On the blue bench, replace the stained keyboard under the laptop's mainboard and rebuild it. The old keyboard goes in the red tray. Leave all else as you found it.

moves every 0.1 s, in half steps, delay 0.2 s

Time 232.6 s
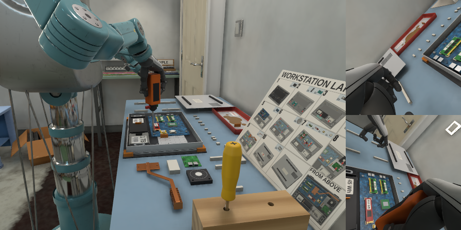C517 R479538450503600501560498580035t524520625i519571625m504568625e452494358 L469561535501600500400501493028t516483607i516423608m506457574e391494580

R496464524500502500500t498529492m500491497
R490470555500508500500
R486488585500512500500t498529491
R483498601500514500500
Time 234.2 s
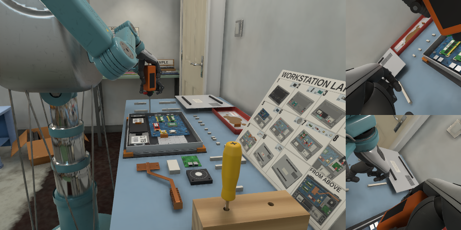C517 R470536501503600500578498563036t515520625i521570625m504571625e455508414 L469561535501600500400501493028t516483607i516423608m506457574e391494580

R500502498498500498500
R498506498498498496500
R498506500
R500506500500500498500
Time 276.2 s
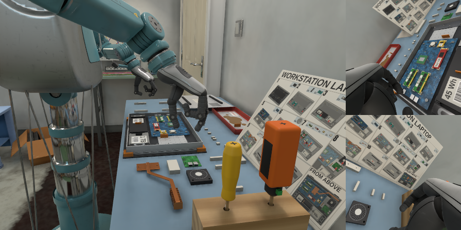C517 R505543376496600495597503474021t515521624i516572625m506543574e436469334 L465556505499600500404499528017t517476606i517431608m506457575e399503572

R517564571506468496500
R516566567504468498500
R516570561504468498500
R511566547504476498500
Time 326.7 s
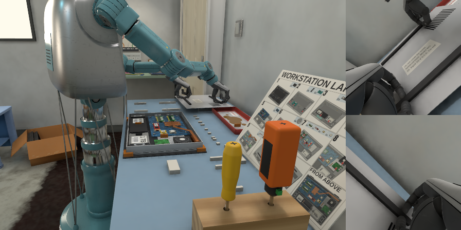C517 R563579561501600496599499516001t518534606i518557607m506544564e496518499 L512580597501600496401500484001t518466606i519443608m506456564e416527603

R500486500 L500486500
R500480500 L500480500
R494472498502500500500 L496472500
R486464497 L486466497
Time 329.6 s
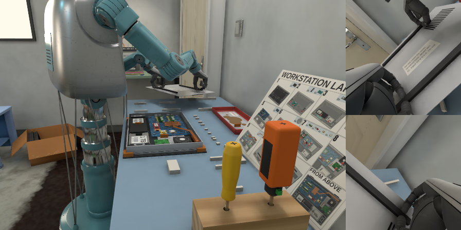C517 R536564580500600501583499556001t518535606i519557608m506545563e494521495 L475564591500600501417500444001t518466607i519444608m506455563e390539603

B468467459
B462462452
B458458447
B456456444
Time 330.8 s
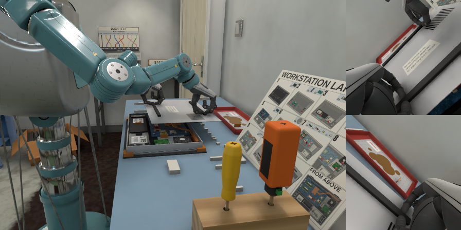C517 R526564462501600501598499520001t518535606i519557608m506545563e454521397 L475564496500600501402500480001t518466607i519444608m506455563e401539538

hold
hold
hold
hold
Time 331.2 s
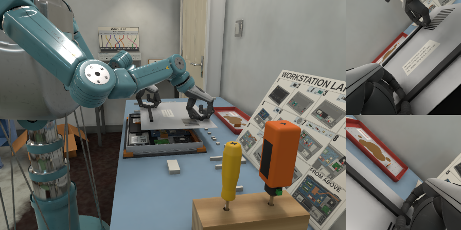C517 R521564446501600501599499514001t518535606i519557608m506545563e447521389 L471564483500600501401500486001t518466607i518444608m506455563e401539531

hold
R500498500
hold
hold
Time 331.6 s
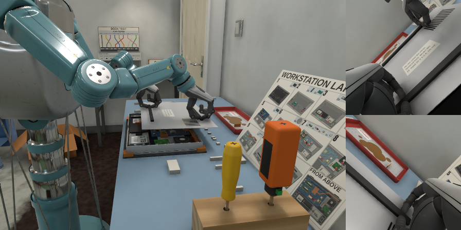C517 R522564447501600501599499514001t518535606i519557608m506545563e447521389 L472564484500600501401500486001t518466607i518444608m506455563e401539532

R498500500 L498500500
R486504497 L484504497
R470508494502500498500 L470508492502500498500
R459510489 L459510489
R455512489502498498500 L455514487502498498500
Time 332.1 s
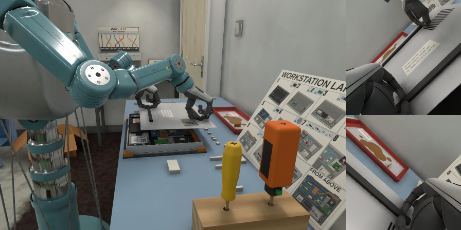C517 R520565447501600501599499515001t518535606i519557608m506545563e447522388 L470564483500600501401500486001t518466607i518444608m506455563e400539532

R458520491502498498500 L457520489502498498500
R464524494 L464524492
R476526494 L476526494502500500500
R488524497 L488524497
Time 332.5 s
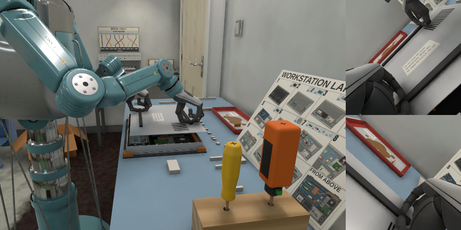C517 R512567445503600503599497515001t518535606i519557608m506545563e441526383 L462567481502600502401502485001t518466607i518444608m506455563e393542532

R496518500 L496518500
R498510500 L498510500
hold
hold
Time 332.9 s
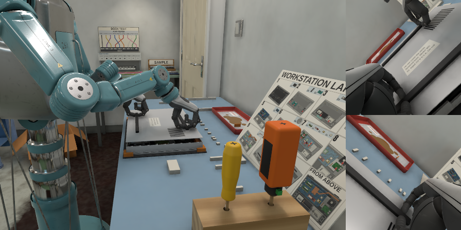C517 R509572444503600503599497515001t518535606i519557608m506545563e438528381 L459572480502600503401502485001t518466607i518444608m506455563e390542532

hold
R500506500 L502506502
R502512500502500500500 L502512502
R502514502 L502514500
R502510502 L500512500
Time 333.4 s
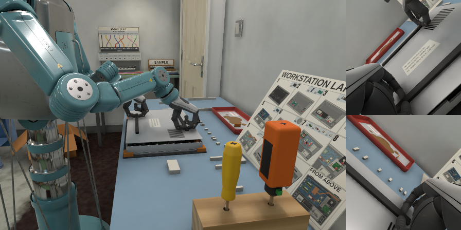C517 R509574444502600503599497515001t518535606i519557608m506545563e437528381 L459573481502600503401502485001t518466607i518444608m506455563e389542532

R500506502500498500500 L498508498500498498500
R502502502500496500500 L498504498500496498500
R500502500500498500500 L500502498500498500500
R498502498500502500500 L502502502500502502500
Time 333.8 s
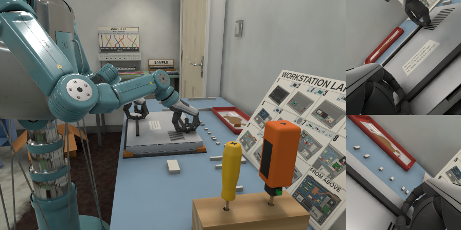C517 R509575444503600504599497516001t518535606i519557608m506545563e437529382 L459575480503600503401503484001t518466607i518444608m506455563e389542532

R498502498500504500500t501514492i502485489 L504502504500506500500
R496502498500504500500
R498502500
R500502502500498500500 L500502500500498500500
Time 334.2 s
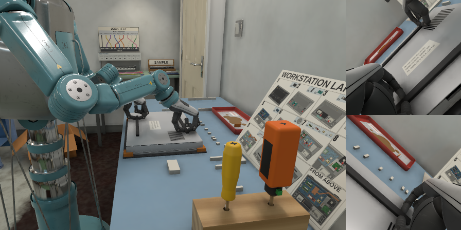C517 R509575444503600503599497515001t518535606i520557608m506545563e437529382 L459575481503600503401503486001t518466607i518444608m506455563e389542532

hold
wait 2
R500506500 L500506500
R500510500 L500510500e504498502
R500514500 L500514500t503485492e504498502
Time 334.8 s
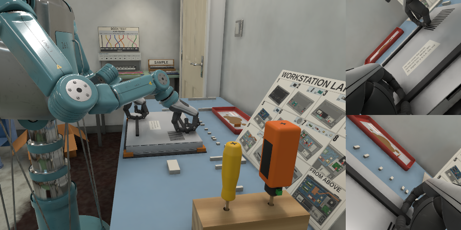C517 R509576444503600503599497515001t519535606i520557608m506545563e437529382 L459575481503600503401503485001t518466607i518444608m506455563e388542533

R500518502 L500518500
R500518502 L500518500
hold
R500510502 L500510500
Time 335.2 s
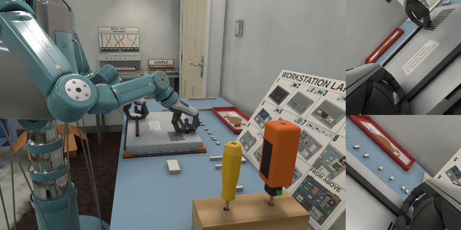C517 R509576444504600504599496515002t519534606i520557607m506545563e437529382 L459576480504600503401504485002t518466606i518443608m506455563e389542533

R500504502 L500504500t502484492i503515491
R500498502 L500500500
R500494502 L500494500
R500494502
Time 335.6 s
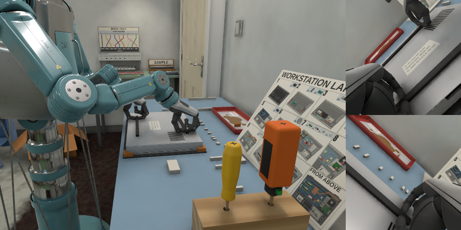C517 R509576444503600504599496515002t518534606i520557607m506545563e437529382 L459576480503600503401504485002t518466606i518443608m506455563e389542533

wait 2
Rt501507497i501492495 Lt501492495i501508495
R500496502t500500499i500499500 Lt500500499i500501500
Rt500499500i500501500 L502498500t500501500i500499500
R500498500t500498500i500502500 Lt500502500i500498500
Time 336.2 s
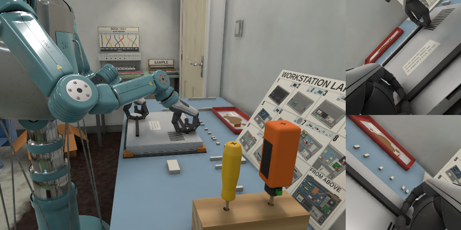C517 R509576444503600503599497515001t519534606i520557608m506545563e437529382 L459576481503600503401503485001t518466607i519444608m506455563e389542533

Rt500497500i500502499 Lt500502500i500497499
Rt500496501i500503500 L500500500t500503500i500497499
Rt500494501i499508500m500499504 Lt499508500i499491499m500501504
Rt499496500i498507500m500499507 Li499493500m500502507
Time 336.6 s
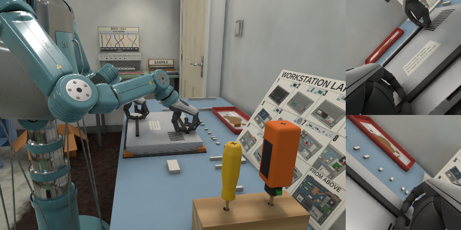C517 R509575445503600504599496515004t518532606i520559608m506545563e437529382 L459575481503600503401503485005t518468607i519442608m506455563e389542533

Rm500499508 Lt500503499i499495500m500501508
Rm500500506 Lt500498499m500500506
Rm500500504 Lm500499504
R500502500m500500503 Lm500499503
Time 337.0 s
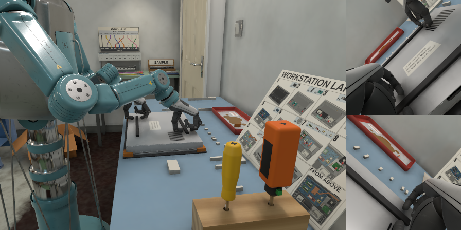C517 R509575444503600504599497515013t518527607i518566608m506543569e437529382 L459575481503600503401503485015t517475607i518434608m506457569e389542533

L500502500m500500502
R500502500
R500490498 L500490502
R500470498 L500468502
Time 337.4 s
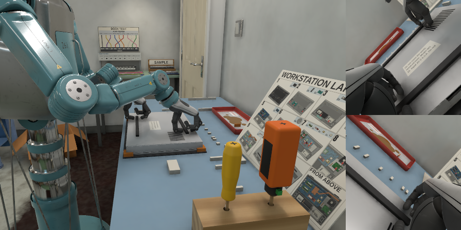C517 R509576444503600503599497515013t517527607i518566608m506543574e437529382 L459575481503600503401503485013t517473606i518434608m506456574e389542533

R497450492500496500500t499495500i499506500e513484479 L503450510500502500500t499506501i499494500
R489442479498490500500t499492500i499508500 L508440525500508502500t499508501i499492500
R479444459498484502500i499507500 L515442547500518502500t499507500
R470448440498474502500 L522450568498526502500e519470577
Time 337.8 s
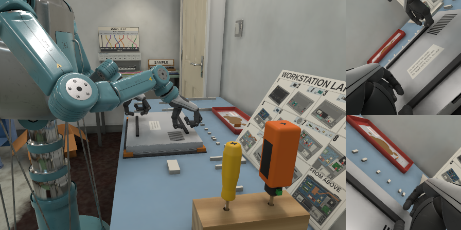C517 R508570444503600504599496516014t517526607i518568608m506543574e438527380 L459570481503600503401503486014t517474606i518432608m506457574e390542533

R463452427498468504500 L527456582498530502500
R461456423496466504500 L529456584498530504500
R466462434496472504500 L523462574498526504500
R473474450498478502500 L516472555498520502500
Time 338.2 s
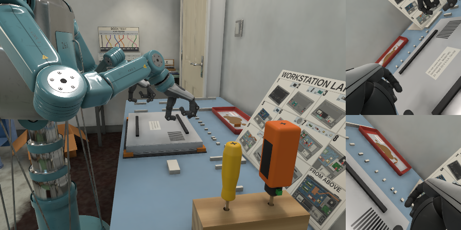C517 R504560434502600502595497530025t516519607i517574608m506543574e436521364 L462560492502600502400502500024t516480606i517426608m506457574e394536547

R484484469500486502500 L512482535498512500500
R491492483 L507492518500506500500
R498496494500498502500 L504498506
L500500502
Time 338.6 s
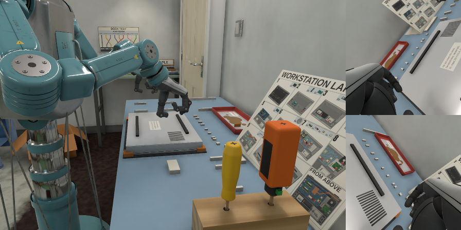C517 R497553421501600500588499548025t516519607i517575608m506543574e432514351 L467552506501600500402501518024t516480606i517426608m506457574e394529560

hold
hold
hold
R500500500
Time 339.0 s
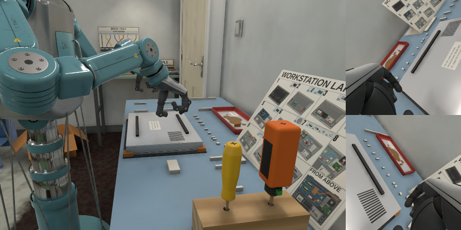C517 R496552420500600500587500549025t516519607i517575608m506543574e432513350 L467552507501600500402501519024t516480606i517426608m506457574e394528560

hold
hold
hold
hold
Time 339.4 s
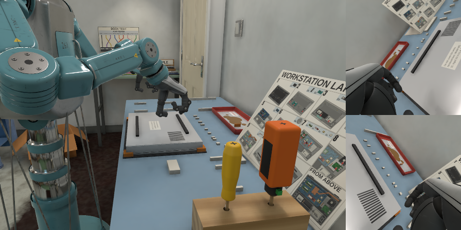C517 R496552421500600500587500548025t516519607i517575608m506543574e432513350 L467552507501600500402501518024t516480606i517426608m506457574e394528560

hold
hold
hold
hold
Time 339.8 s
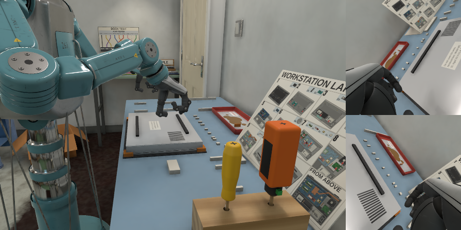C517 R496552421500600500587500548025t516519607i517575608m506543574e432513350 L467552507501600500402501518024t516480606i517426608m506457574e394528560

done
